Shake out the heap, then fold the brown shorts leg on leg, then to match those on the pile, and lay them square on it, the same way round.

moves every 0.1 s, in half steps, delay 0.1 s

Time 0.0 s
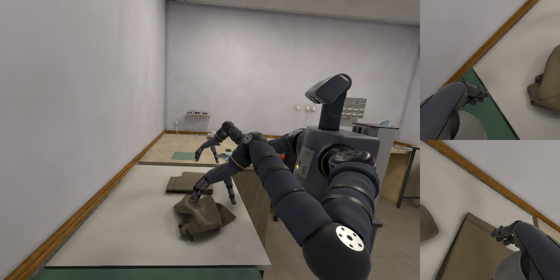C511 R500584516500600500401500511096t515488623i521606624m504606625r487607622l472604602e577577558 L508578394500600500599500489096t515512623i521394624m504394625r487393622l472396602e553559318

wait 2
L498502501500502500500
L497504502500506500500
L496506501500510500500
L494508502500514500500
L491510504500518500500
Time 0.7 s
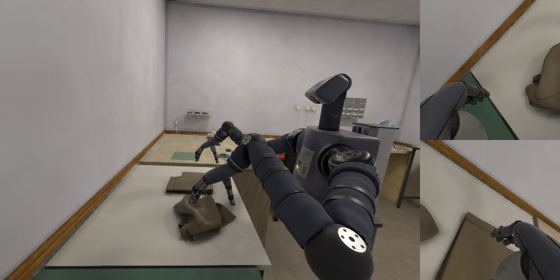C511 R500584516500600500401500511096t515488623i521606624m504606625r487607622l472604602e577577558 L507579395500600500598500482096t515512623i521394624m504394625r487393622l472396602e555559318

L489512505500520500500
L487514506500522500500
L486516505500524500500
L486516505501526502500
L486516505501526502500
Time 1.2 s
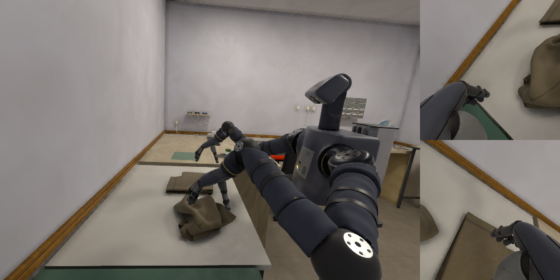C511 R500584516500600500401500511096t515488623i521606624m504606625r487607622l472604602e577577558 L503583396500600500592500461096t515512623i521394624m504394625r488393622l472396602e557561316

L487516506500524500500
L486514507500524500500
L487516509500526500500
L487516506500526500500
L486516505500524500500
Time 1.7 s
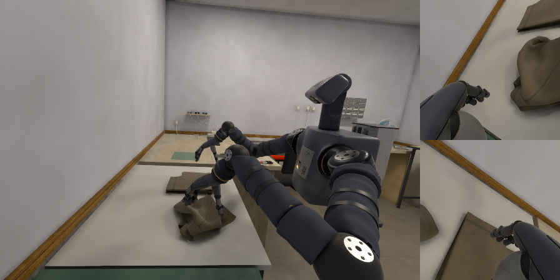C511 R500584516500600500401500511096t515488623i521606624m504606625r487607622l472604602e577577558 L500588398500600499580500440096t515512623i521394624m504394625r487393622l472396602e557562316

L486514505503524501500
L487514506503524501500
L487516506500524500500
L487516506500526500500
L486516507500526500500
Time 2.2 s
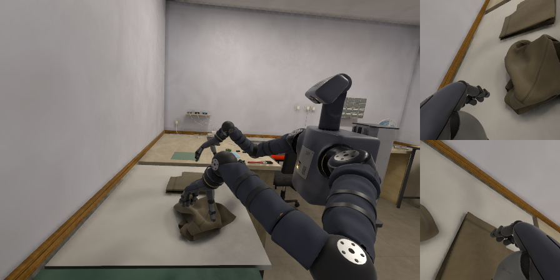C511 R500584516500600500401500511096t515488623i521606624m504606625r487607622l472604602e577577558 L495592400500600500562500421096t515512623i521394624m504394625r488393622l472396602e556565318

L485516506500524500500
L486516505500524500500
L487514506500526500500
L487514506500526500500
L487514506500524500500
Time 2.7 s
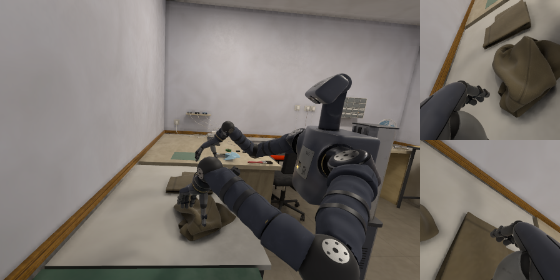C511 R500584516500600500401500511096t515488623i521606624m504606625r487607622l472604602e577577558 L492596401500600500543500410096t515512623i521394624m504394625r488393622l472396602e552567322

L486514505500522500500
L487514506501520502500
L491512504500518500500
L492508503500514500500
L494504502500510500500
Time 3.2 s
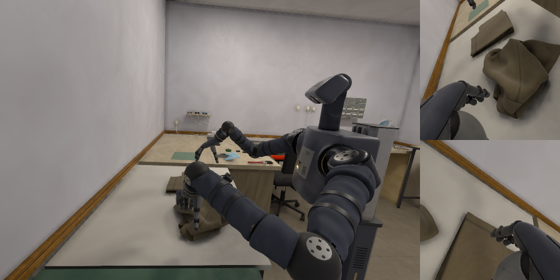C511 R500584516500600500401500511096t515488623i521606624m504606625r487607622l472604602e577577558 L489600402500600500526500404096t515512623i521394624m504394625r488393622l472396602e549569326

L497504502498506501500
hold
L500500500500502500500
hold
hold
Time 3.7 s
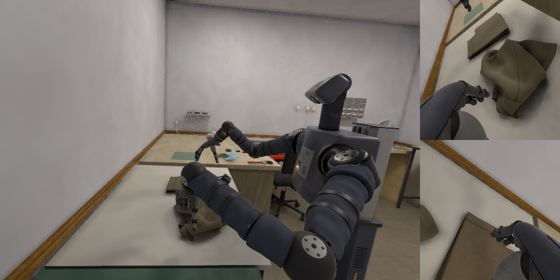C511 R500584516500600500401500511096t515488623i521606624m504606625r487607622l472604602e577577558 L488600403500600500523500403096t515512623i521394624m504394625r488393622l472396602e548570327

L503502505500496500500t500499500i500501500r500501500l500501500
L507506514500494500500t500493502i500504501m500502500r500505500l500503502
L514510527500490500500t500497501i500502501m500503500r500503500l500502501e500500500
L517514539500484500500t500490503i500506502r500507500l500505503
L515518540500480500500t500480503i500511503m500505501
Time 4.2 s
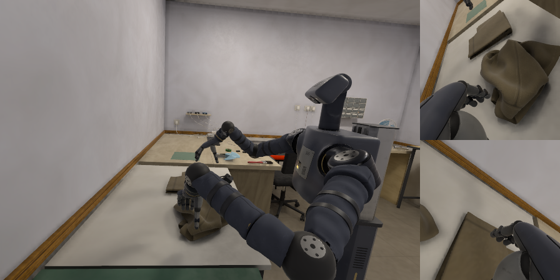C511 R500584516500600500401500511096t515488623i521606624m504606625r487607622l472604602e577577558 L491602408500600500531500405095t515507625i521398625m504396625r488398622l472400604e548570327

L517524539500480500500t500496500i500505500m500507500r500505500l500504502
L514526532501480502500m500510500r500505500l500504502
L511528527501482502500t500504497i500501498m500507499r500505500l500504502
L507530517500484500500t500501499m500505500r500505500l500504502
L504534509500488500500t500497500i500504500m500504500r500505500
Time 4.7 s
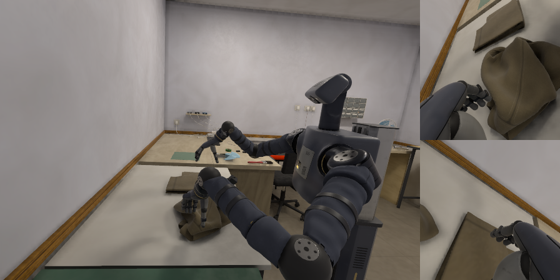C511 R500584516500600500401500511096t515488623i521606624m504606625r487607622l472604602e577577558 L494610416500600500548500412078t515500624i521406625m504407625r488407622l472406608e548574329

L501538504t500497500m500502500r500503500
L499540503t500486501i500506501m500503500r500505500l500503501
L501542502t500498500i500502500m500501500
L501542502t500487500i500508500m500505500r500505500l500505501
L501532502t500505499i500500499m500501500r500498500l500499500
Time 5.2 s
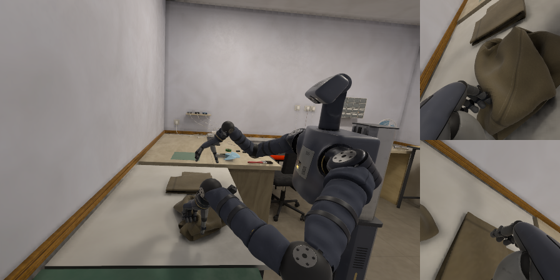C511 R500584516500600500401500511096t515488623i521606624m504606625r487607622l472604602e577577558 L494620417500600500549500413066t515492625i521411626m504411625r488413622l472410609e550579330

L500520500
L500510500i500496500m500498500l501499500
Ll501499500
Li500498500
hold
Lt500495500i500503500m500504500r500504500l500504500
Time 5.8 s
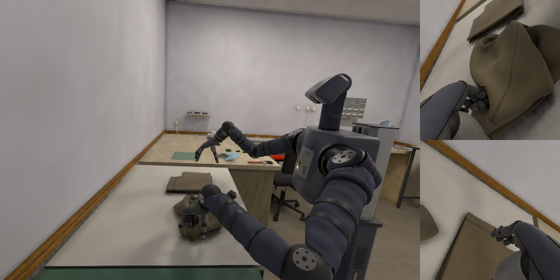C511 R500584516500600500401500511096t515488623i521606624m504606625r487607622l472604602e577577558 L494623417500600500549500413071t515496624i521410625m504411625r488410622l473410609e551580330

Lt500494500i500505500m500505500r500505500l499505501
Li500505500m500505500r500505500l499504500
Lt500495500i500505500m500505500r500505500l499499499
Lt500495500i500505500m500505500r500505500l499497498
Li500505500m500505500r500505500l499496498
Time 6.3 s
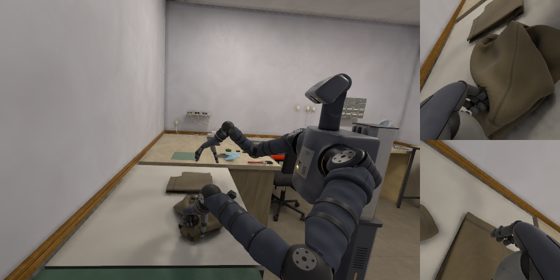C511 R500584516500600500401500511096t515488623i521606624m504606625r487607622l472604602e577577558 L494623417500600500549500413057t515488624i521416625m504418625r488417622l473418611e551580330

Lt500496500i500505500m500505500r500505500l499492498
Lt500496500i500505500m500505500r500505500
Lt500496500i500505500m500505500r500505500
Lt500496500i500505500m500505500r500505500
Lt500496500i500505500m500505500r500505500
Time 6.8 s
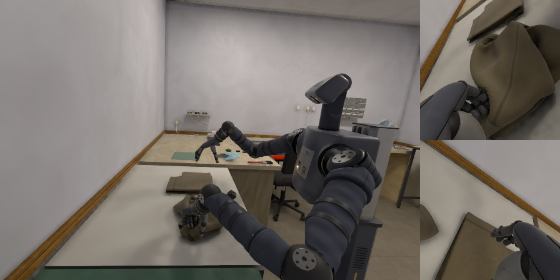C511 R500584516500600500401500511096t515488623i521606624m504606625r487607622l472604602e577577558 L494623417500600500549500413044t516483624i521422625m504425625r488425622l472410609e550580330

Li500505500m500505500r500505500
Lt499497500i500505500m500505500r500505500
Lt499497500i500505500m500505500r500505500
Lt500497500i500505500m500505500r500505500
Lt500496500i500505500m500505500r500505500
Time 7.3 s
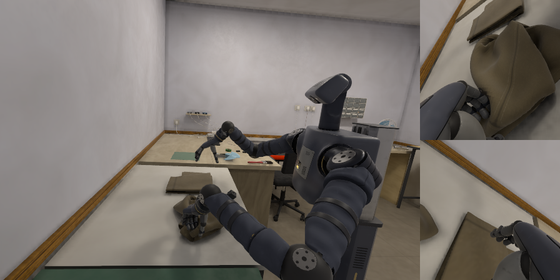C511 R500584516500600500401500511096t515488623i521606624m504606625r487607622l472604602e577577558 L494623417500600500549500413033t515478624i521428626m504433625r488432622l472410609e550580330

Li500506500m500505500r500505500
Lt500496500i500506500m500505500r500505500
Lt500496500i500506500m500505500r500505500
Lt500496500i500506500m500505500r500505500
Lt500496500i500507500m500505500r500505500
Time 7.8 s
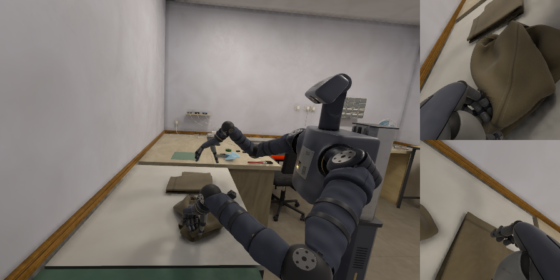C511 R500584516500600500401500511096t515488623i521606624m504606625r487607622l472604602e577577558 L494623417500600500549500413020t515473624i521435626m504440625r488440622l472410609e550580330

Lt500496500i500507500m500505500r500505500
Lt500496500i500507499m500505500r500505500
Lt500496500i500508499m500505500r500505500
Lt500496500i500508499m500506500r500505500
Lt500495500m500506500r500505500
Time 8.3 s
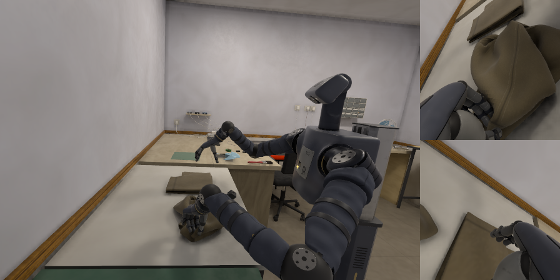C511 R500584516500600500401500511096t515488623i521606624m504606625r487607622l472604602e577577558 L494623417500600500549500413007t515468625i521444626m504448626r488447622l472410609e550580330

Lt500495500i500507500m500506500r500505500
Lt499494499i500506499r500504500
Lt499493499i500506499m500503499
hold
Lt500490497i500505498m500504498
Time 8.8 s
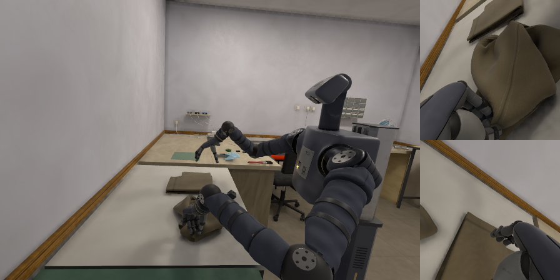C511 R500584516500600500401500511096t515488623i521606624m504606625r487607622l472604602e577577558 L494623417500600500549500413001t516466625i521449626m504451627r488453622l472410609e550580330

Lt502475491i499513495m501508496l500501500
Lt504464482i498520490m501511493
Lt504461481i497521490m501512493l500502500
Ll500502501
Lt504463481l500503501
hold
Ll501500500
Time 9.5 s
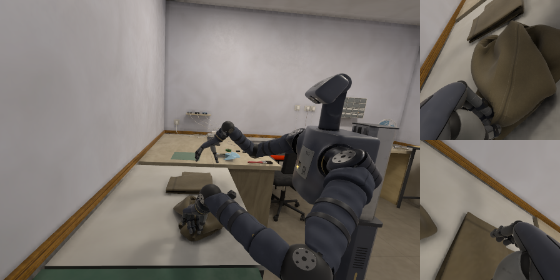C511 R500584516500600500401500511096t515488623i521606624m504606625r487607622l472604602e577577558 L494623417500600500549500413000t516464625i522449626m505451627r488453622l472414610e550580330

Ll500499500
hold
Ll500499500
hold
L500494500t504463481
L500484500
L500470500
L499460503i497522490
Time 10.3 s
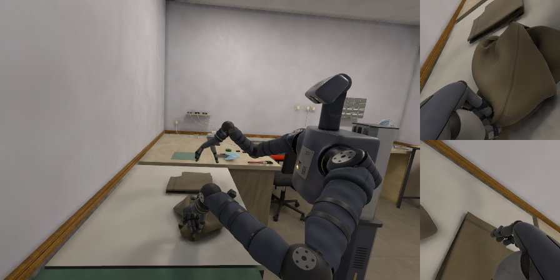C511 R500584516500600500401500511096t515488623i521606624m504606625r487607622l472604602e577577558 L494621417500600500549500413000t516464625i522449626m505451627r488453622l472412610e550579330

L501452504
L500446507
L500444507
L500446510
L500448510500498500500
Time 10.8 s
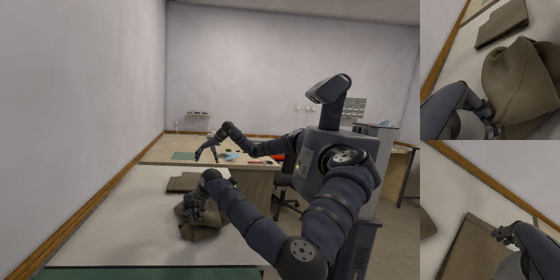C511 R500584516500600500401500511096t515488623i521606624m504606625r487607622l472604602e577577558 L494607419500600500549500413000t516464625i520450626m505451626r488453622l472412610e546574331

L501448512500494500500
L500448514499490498500e479476512
L500448517500490500500e479474512
L500448522500490500500
L500450522500488500500
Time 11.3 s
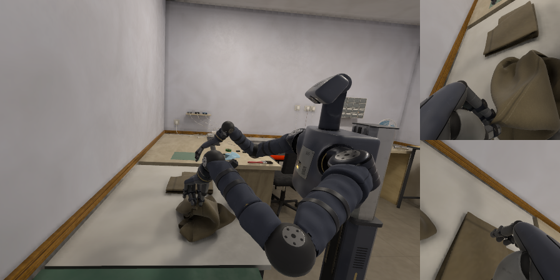C511 R500584516500600500401500511096t515488623i521606624m504606625r487607622l472604602e577577558 L494593422500600500555500417000t516464625i520450626m505451626r488453622l472412610e541568335

L501454523500490500500
L500460522500492500500
L500470517500494500500
L500482510500496500500
L501492504
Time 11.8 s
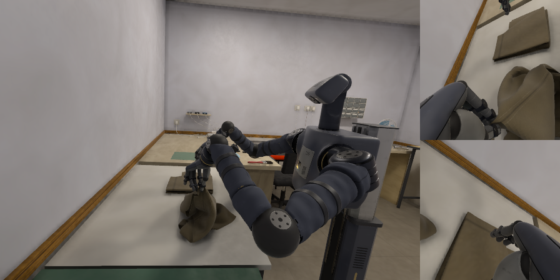C511 R500584516500600500401500511096t515488623i521606624m504606625r487607622l472604602e577577558 L494583428500600500562500421000t516464625i520450626m505451627r488453622l472412610e536565340

hold
hold
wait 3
R500498500 L500498500
R500492500e500494500 L500492500e500492500
R502482499e500484500 L502482499e500482500
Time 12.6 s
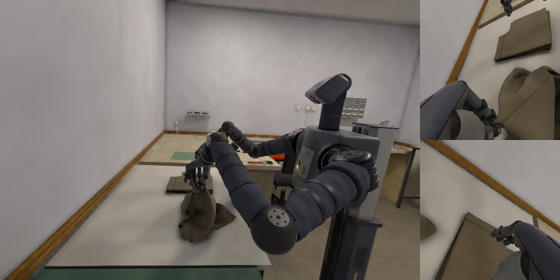C511 R500584516500600500401500511096t515488623i521606624m504606625r487607622l472604602e577577558 L494582428500600500562500421000t516464625i520450626m505451627r488453622l472412610e536564340

R502472499e501472502 L502472499e502472499
R502464499e501464502 L502462499e500464500
R500454500e497458499 L500452500e498458501
R500450500e496456498 L500448500e498454501
R500448500e497454499 L501448502e498452501
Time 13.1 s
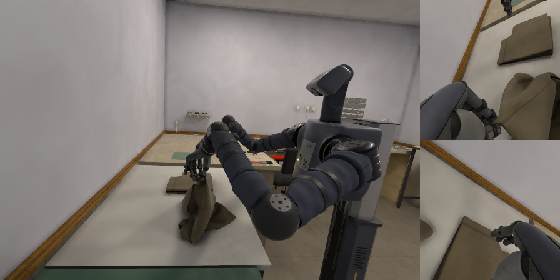C511 R500573516500600500401500511096t515488623i521606624m504606625r487607622l472604602e577567558 L494571428500600500562500421000t516464625i520450626m505451627r488453622l472412610e536554340

R500454500e500456500 L501454502e500456500
R502458499e501458502 L502458499e500458500
R502460499e500460500 L502458499e500460500
R500460500e500460500 L500460500e500460500
R500458500e500458500 L500458500e500458500
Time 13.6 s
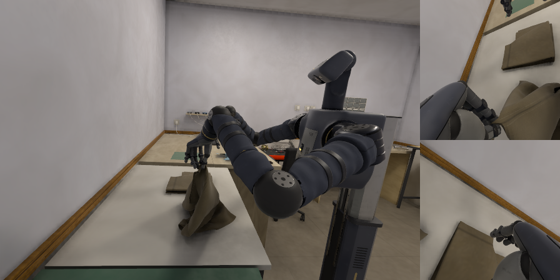C511 R500561516500600500401500511096t515488623i521606624m504606625r487607622l472604602e577555558 L494559428500600500562500421000t516464625i520450626m505451627r488453622l472412610e536542340

R500456500e500458500 L500456500e500458500
R501458502e501458502 L502458499e502458499
R502460499e501460502 L502458499e500458500
R502462499e500462500 L500460500e500460500
R500462500e502462499 L500462500e500462500
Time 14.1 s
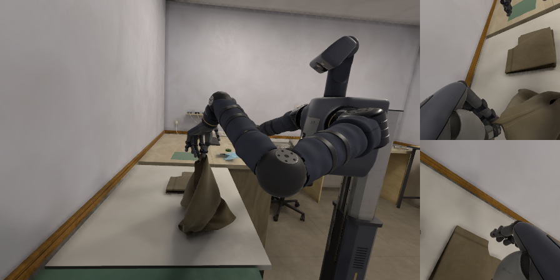C511 R500550516500600500401500511096t515488623i521606624m504606625r487607622l472604602e577544558 L494548428500600500562500421000t516464625i520450626m505451627r488453622l472412610e536531340

R500458500e500458500 L500458500e500460500
R500458500e500458500 L500456500e500458500
R502458499e500458500 L502456499500498500500e500456500
R502458499e500458500 L503458501e500458500
R500458500e500460500 L500456500e500458500
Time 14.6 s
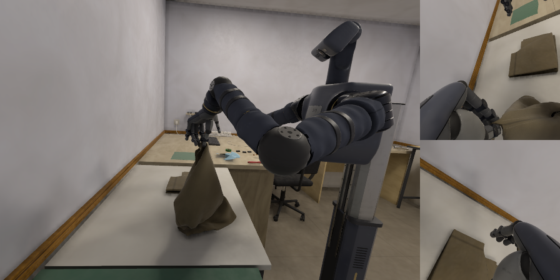C511 R500539516500600500401500511096t515488623i521606624m504606625r487607622l472604602e577533558 L494537428500600500563500422000t516464625i520450626m505451627r488453622l472412610e536520340

R501460502e500460500 L500458500e500458500
R500462500e503460501 L500460500e502460499
R502468499e506462501 L502466499e503464498
R502478499e506472501 L502476499e503472498
R501490502 L500488500e500484500
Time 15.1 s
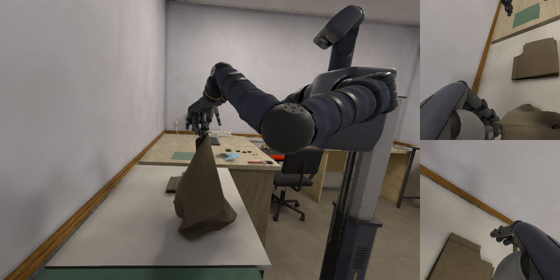C511 R500530516500600500401500511096t515488623i521606624m504606625r487607622l472604602e577523558 L494528428500600500562500422000t516464625i520450626m505451627r488453622l472412610e536510340

R501496502
hold
L500496500
hold
R502498499
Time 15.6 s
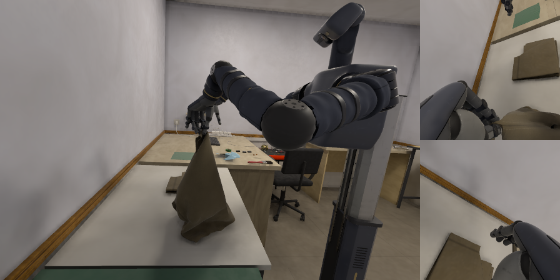C511 R500529516500600500401500511096t515488623i521606624m504606625r487607622l472604602e578522558 L494528428500600500562500422000t516464625i520450626m505451627r488453622l472412610e536509340

hold
hold
L503490508503500501500
L504478517504498502500
L505464528505496504500
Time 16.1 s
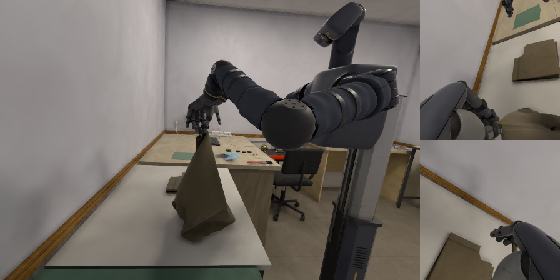C511 R500529516500600500401500511096t515488623i521606624m504606625r487607622l472604602e577522558 L494526430499600501563501422000t516464625i520450626m505451627r488453622l472412610e535509341

L508454536506496505500
L509450542507496507500
L509450542507496507500
L508450540508496504500
L506450542508496504500
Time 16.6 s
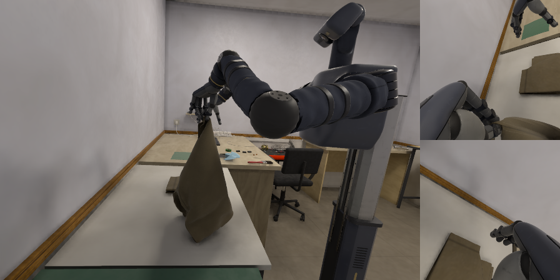C511 R500529516500600500401500511096t515488623i521606624m504606625r487607622l472604602e577522558 L496512442493599508566511426000t516464625i520450626m505451627r488453622l472412610e530505349

L506450542507496507500
L507452539507496507500
L506460530506496505500
L506472520505496504500
L504486509
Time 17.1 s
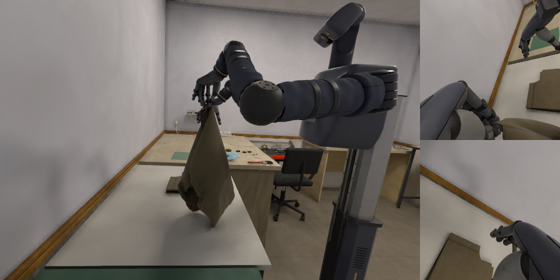C511 R500529516500600500401500511096t515488623i521606624m504606625r487607622l472604602e577522558 L497503450488598513568517428000t516464625i520450626m505451627r488453622l472412610e526500357

hold
hold
hold
hold
hold
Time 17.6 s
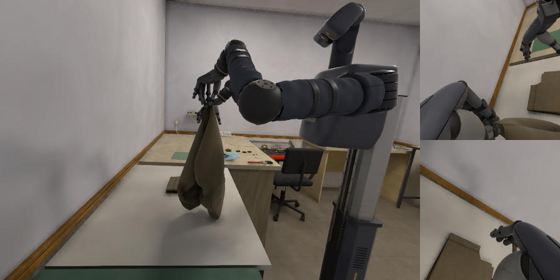C511 R500529516500600500401500511096t515488623i521606624m504606625r487607622l472604602e577522558 L497502450488598513568518429000t516464625i520450626m505451627r488453622l472412610e526500357

hold
hold
hold
hold
hold
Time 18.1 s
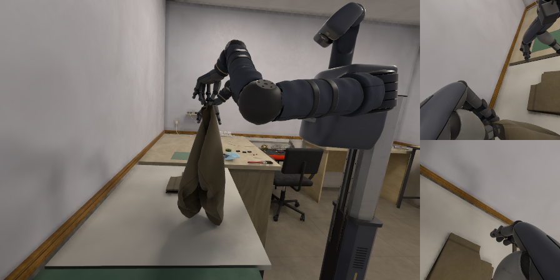C511 R500529516500600500401500511096t515488623i521606624m504606625r487607622l472604602e577522558 L497502450488598513568518429000t516464625i520450626m505451627r488453622l472412610e526500357

hold
hold
hold
hold
hold
